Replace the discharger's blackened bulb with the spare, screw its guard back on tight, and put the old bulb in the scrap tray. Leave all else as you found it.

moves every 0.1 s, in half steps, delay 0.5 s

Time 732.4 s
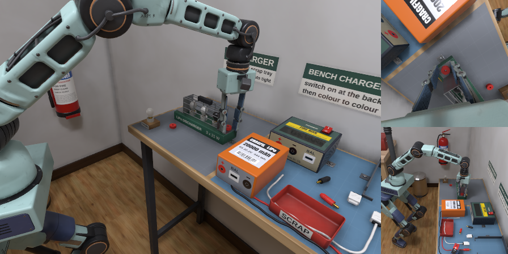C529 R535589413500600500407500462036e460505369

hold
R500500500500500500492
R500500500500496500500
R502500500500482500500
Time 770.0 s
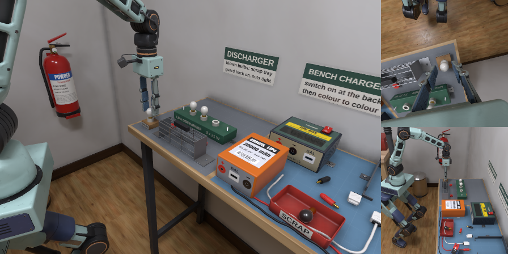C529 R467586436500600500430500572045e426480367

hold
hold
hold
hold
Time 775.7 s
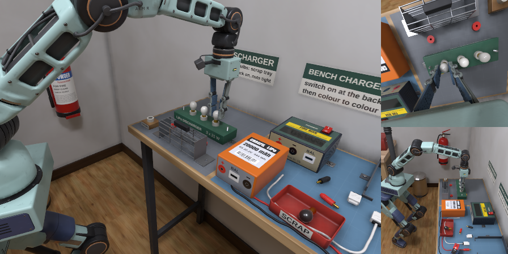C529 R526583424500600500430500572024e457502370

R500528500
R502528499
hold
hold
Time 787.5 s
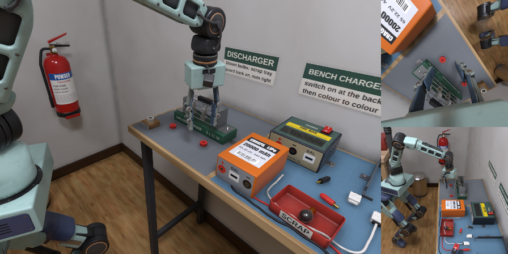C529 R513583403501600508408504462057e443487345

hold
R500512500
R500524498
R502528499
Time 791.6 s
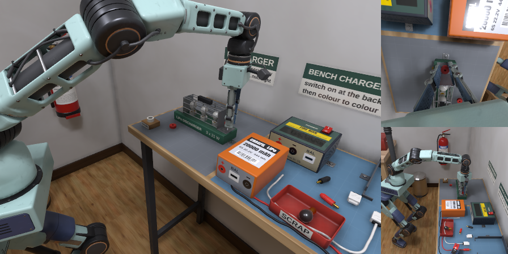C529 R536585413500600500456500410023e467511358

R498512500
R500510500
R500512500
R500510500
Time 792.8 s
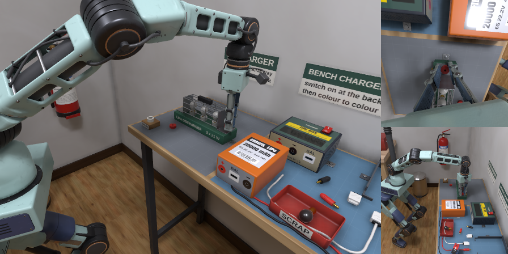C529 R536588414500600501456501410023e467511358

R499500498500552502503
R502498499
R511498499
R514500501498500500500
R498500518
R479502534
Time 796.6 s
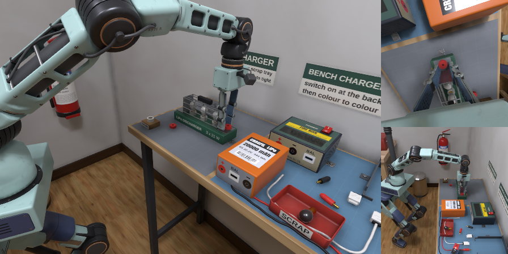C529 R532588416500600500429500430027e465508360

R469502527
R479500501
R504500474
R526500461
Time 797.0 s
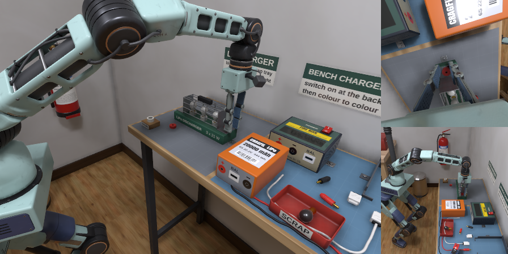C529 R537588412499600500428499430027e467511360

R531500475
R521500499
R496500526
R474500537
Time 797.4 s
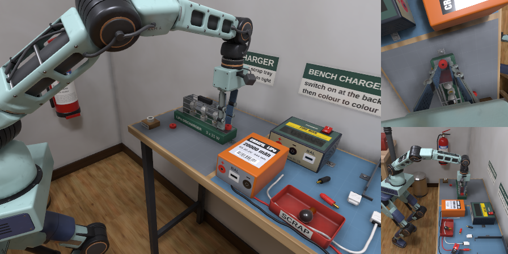C529 R532588416500600500428500430027e465508360

R469500527
R479500501
R504500474
R526502461
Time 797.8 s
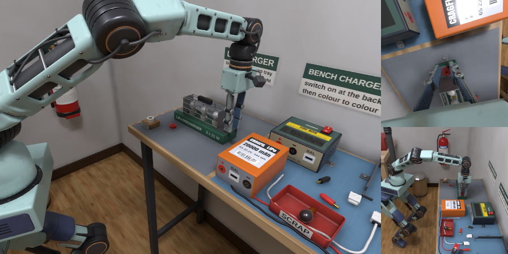C529 R537588412499600499428499430027e467511360

R531502477
R521502499
R496500526
R474500537e494494507
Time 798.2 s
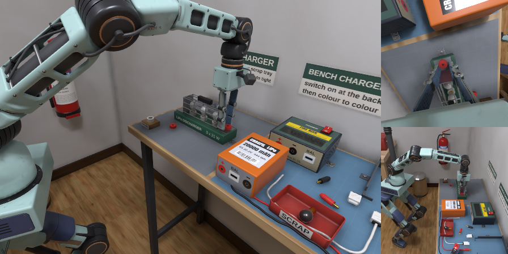C529 R532588416500600500429500430027e465508360

R469500527
R479500501
R499500481
R516500471
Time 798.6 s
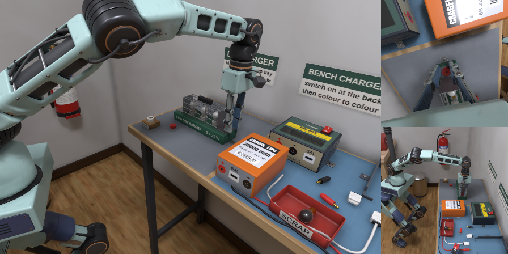C529 R537588412499600499428499430027e467511360

R515498473
hold
hold
R496500491
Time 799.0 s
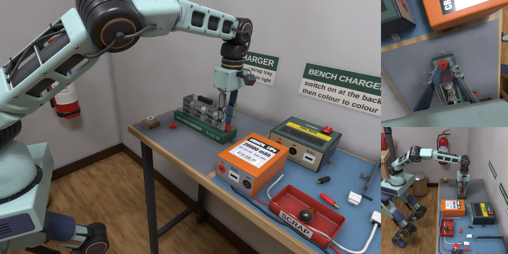C529 R532588416500600500429500430027e465508360

hold
R500500492
R511500497
R516500504
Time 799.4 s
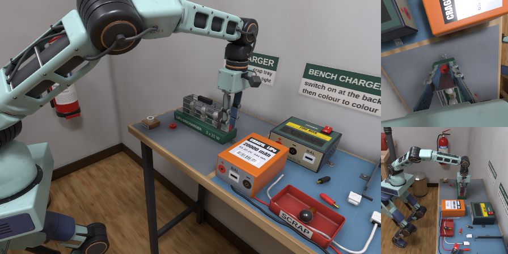C529 R535588413500600501428501430027e466509358

R496500524
R475502533
R469502523
R482500498
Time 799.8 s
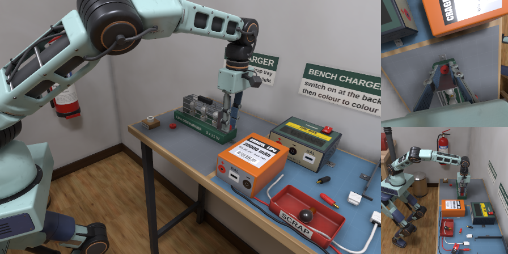C529 R536588413500600500428500430027e466509358

R509500471
R528500464
R531500477
R517500504
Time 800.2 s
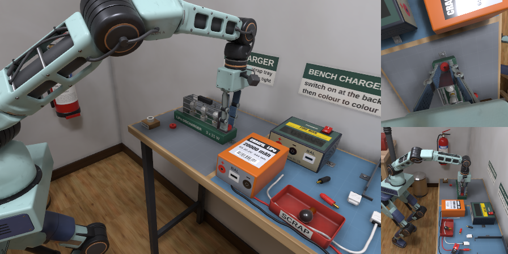C529 R534588415499600499428499430027e466510361

R493502529
R472502538
R469502523
R482500500
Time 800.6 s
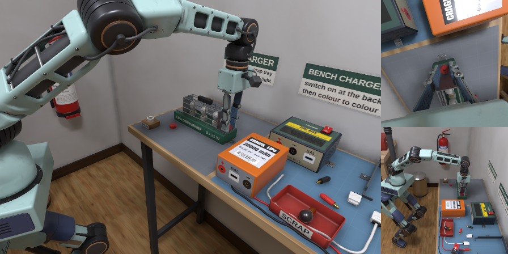C529 R536588412500600500428500430027e466509359

R510500469
R528500464
R531500477
R518500502
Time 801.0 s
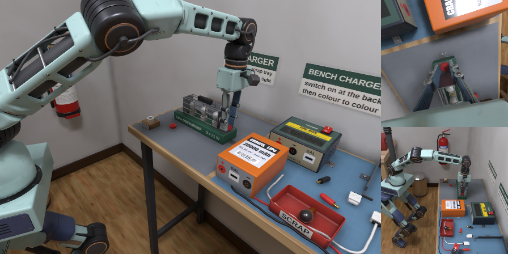C529 R533589416499600499428499430027e466510361

R493502529
R474502539
R469500525
R482500498
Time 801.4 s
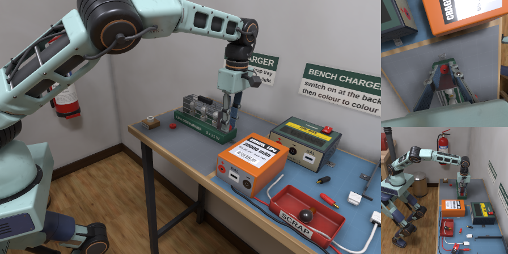C529 R536588412500600500428500430027e466509359

R507500473
R528500464
R531500477
R520500503
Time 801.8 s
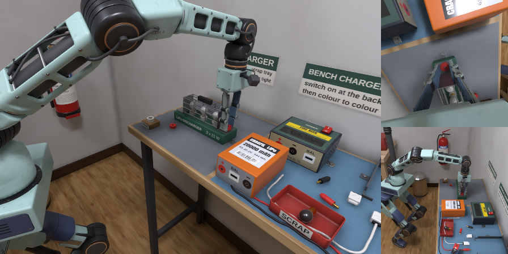C529 R533589416499600499428499430027e466510361

R493500529e505510514
R472500538
R469500525
R482500500
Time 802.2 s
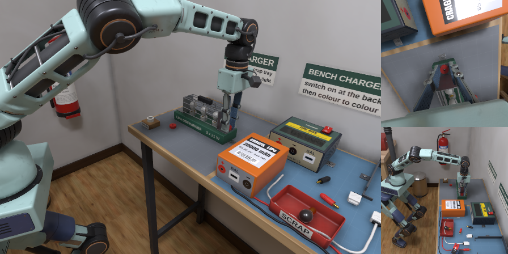C529 R536589412500600500428500430027e466509359

R507500473
R528500464
R531500475
R520500503
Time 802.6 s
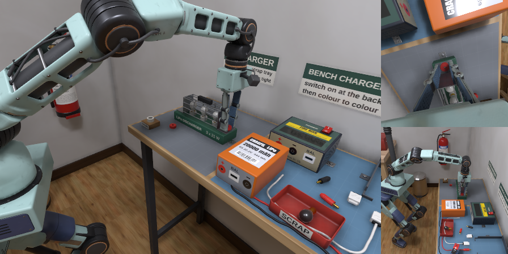C529 R533589416500600499428499430027e467511361

R493500529
R472502538
R469500525
R480500499
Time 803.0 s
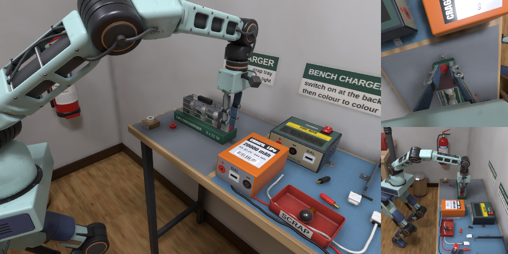C529 R536589412500600500428500430027e466509359

R501500478
R519500472502494500500
R521500481500466502500
R516500494498448501488
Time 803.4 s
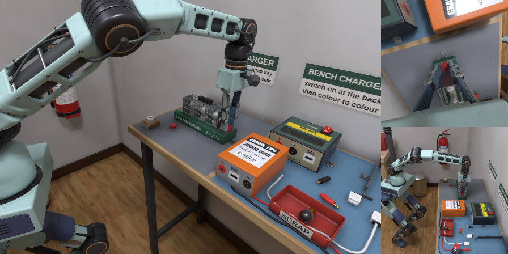C529 R534589416500600499428499430027e467511361

R508502502498462500500
hold
hold
hold
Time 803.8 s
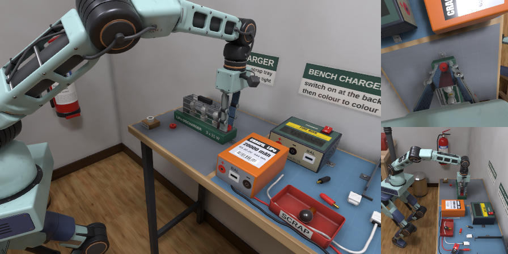C529 R535588414500600501432501427027e466509358

hold
R500500500500504500500
R500500500500518500500
R500500498500534500500
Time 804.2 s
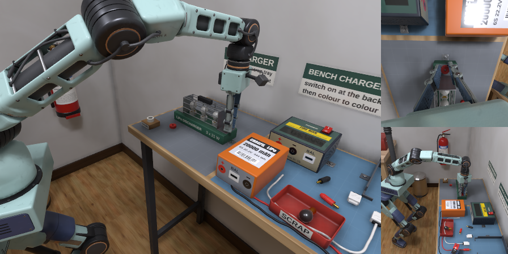C529 R536589413500600500450500413024e467511359

R499500498500538500500
R498500500500532500500
R498500500500522500500
R500500500500512500500
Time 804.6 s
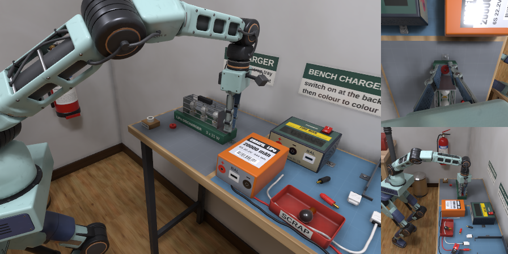C529 R536589413500600500448500415023e467511359

R500500500500504500490
hold
hold
hold
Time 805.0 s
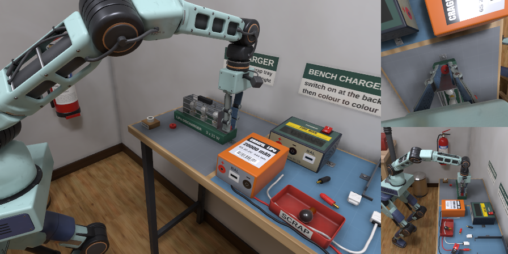C529 R536589413500600500428500430023e466510359

hold
R500500500500514500500
R498500500500528500500
R498500500498530500500
R498500500498528500500
R500500500500522500500e502502499
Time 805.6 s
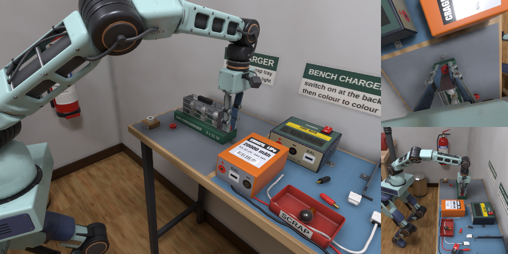C529 R536589413500600500426500433022e466510359

R500500500500514502500
hold
R500500500500504500500
hold
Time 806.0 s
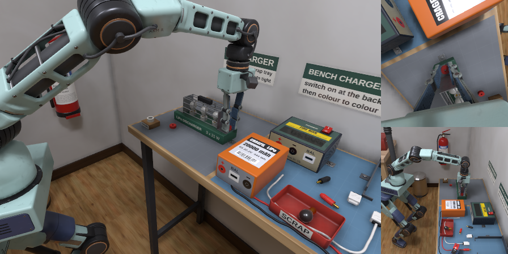C529 R535589413500600500418500443022e465509360

hold
R500500500500508500500
R500500500500514500500
R500500500500516500500
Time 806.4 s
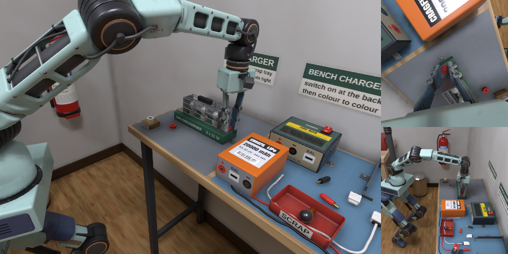C529 R535589413500600500412500453022e466509360

R500500500500516500500
R500500500500512500500
R500500500500508500500
hold
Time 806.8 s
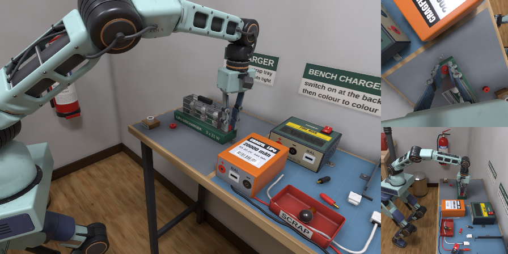C529 R535589413500600500410500456022e466509360

hold
R500500500500504500510
R500500500500504500508
hold
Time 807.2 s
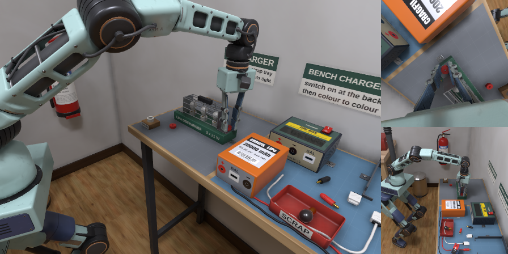C529 R535589413500600500407500463022e465509360

hold
R500490500
R500474498
R493466488
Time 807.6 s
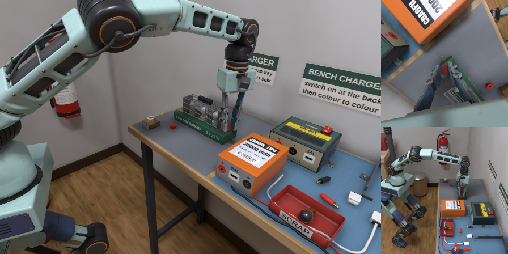C529 R535589413500600500407500464024e465509360

R481466468
R463472458500506500500
R442476459500518500500
R423486479500536500500
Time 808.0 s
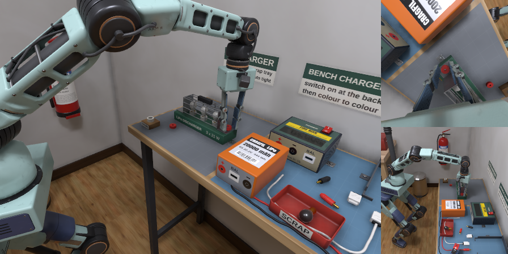C529 R535587413500600500406500465030e465508361

R412494505500556500500
R411500527500566502500
R413500542500570502500
R417500551500572502500
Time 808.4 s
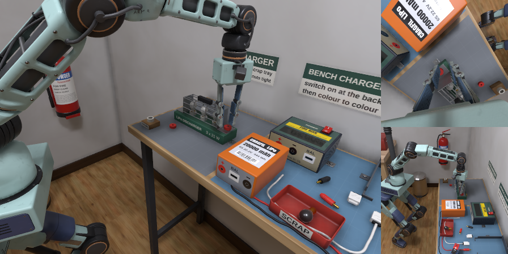C529 R529580406500600500405500469030e460502356

R421498559500572500500
R426502564500572500500
R428506565500572502500
R444518558500572502507e487498526
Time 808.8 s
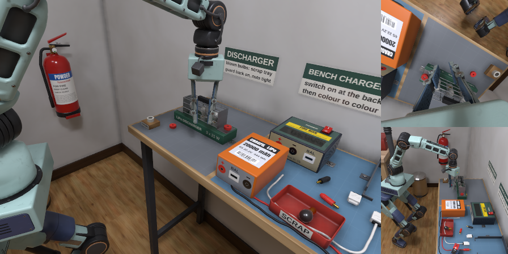C529 R510579408500600500401500512030e445488354

R463536549502572500500e504506526
R483546535502562500511
R499544522500546500500
R504530509500526500500
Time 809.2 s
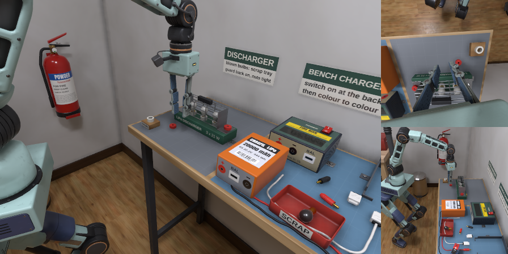C529 R493579421501600500421500562030e434483361

R503512503502510500500
hold
R500500500500500500500
hold
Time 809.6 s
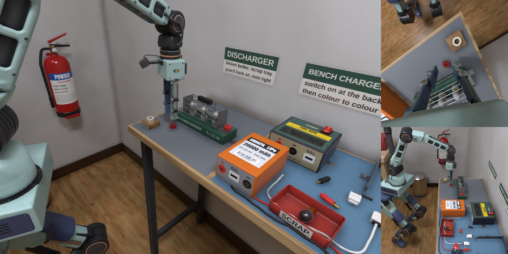C529 R486587431500600500460500591042e434483367

R500500500
R500508498
R496526499
R496536499
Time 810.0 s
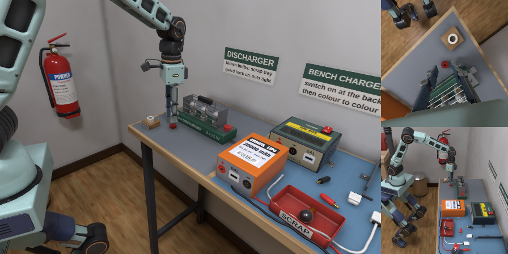C529 R487590431500600501467499594042e435485369

R498538500
R498528500
R500512500
hold
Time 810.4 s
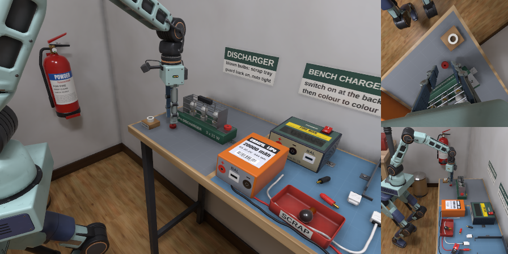C529 R487591431500600500467500594042e436485369

hold
R500500500500500500477
hold
hold
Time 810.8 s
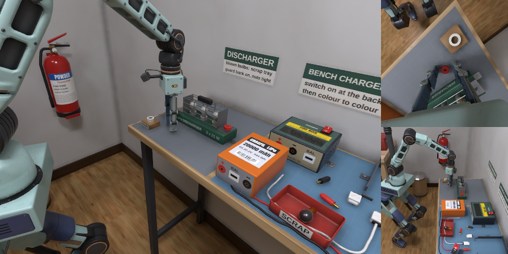C529 R486598431500600500467500594042e438486370

hold
hold
hold
R500500500500500500495
hold
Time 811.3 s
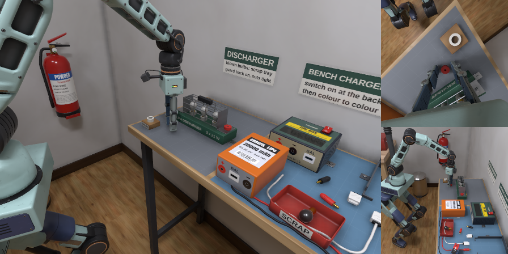C529 R486598431500600500467500594034e438486370

hold
hold
hold
R500480502500504500500
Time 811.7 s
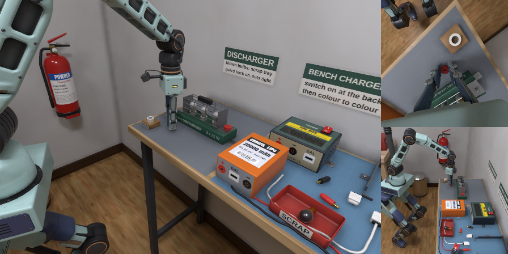C529 R486598431500600500467500594022e438486370

R499460504500512500500
R497444512500534500500
R495440519500554500500
R498448533498562500500
R499462547498564500500
R504482557500562500500
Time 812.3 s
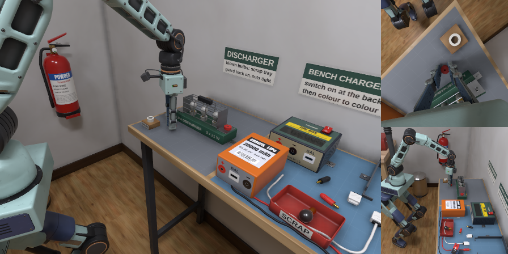C529 R486597431500600500468500595022e437486370

R512496561500558498500
R525506556500538498500
R535510548500516500500
R539512532502504500500
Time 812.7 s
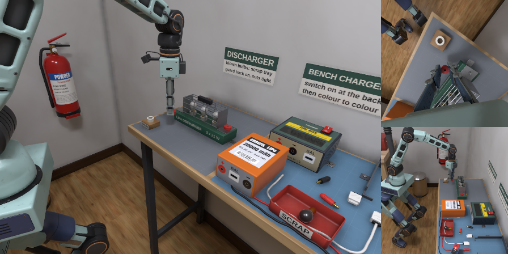C529 R485584436500600500503500600022e433484372

R535512523
R521506514
hold
hold
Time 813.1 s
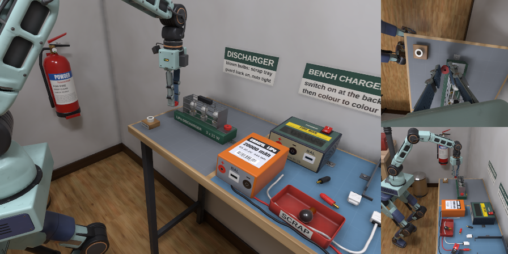C529 R488582448500600499542501591022e436489381

hold
hold
R500504498e507502496
R500510500
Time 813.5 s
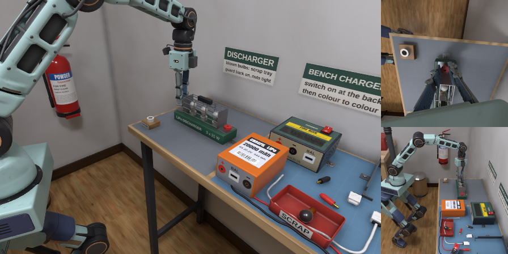C529 R495585454500600500544500590022e442495386

R500512500
R500512500
R500512498
R502512500
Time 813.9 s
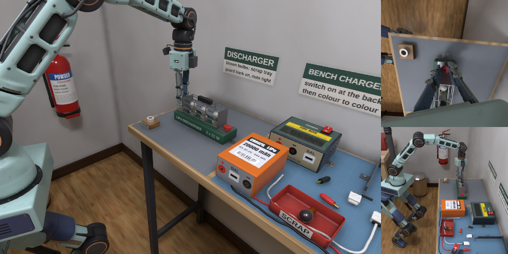C529 R495585454500600500544500590022e442495386

R500500500
hold
hold
hold
